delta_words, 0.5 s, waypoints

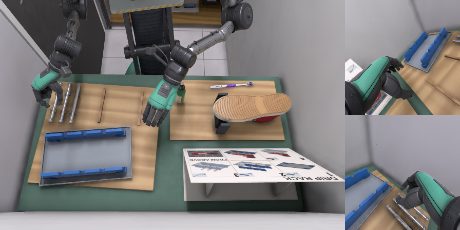R -400 767 336, -1 91 -41, -94 -14 -30, 12, tips 15 28 125, 15 66 125, 6 43 75, -10 41 66, -22 39 60. L -48 766 309, -20 97 -16, 43 24 87, 75, tips 15 -2 125, 21 -92 126, 4 -92 126, -12 -92 122, -27 -90 109. Base. Camera 911, 2 93 36, 100 -3 0

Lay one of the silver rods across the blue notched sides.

R left 56 down 96 away 65 tipnear 2 cw 21 tipright 8 open 1t500500500i500500500m500500500r500500500l500500500 L right 0 open 1t500500500i500500500r500500500l499497499 B500500500
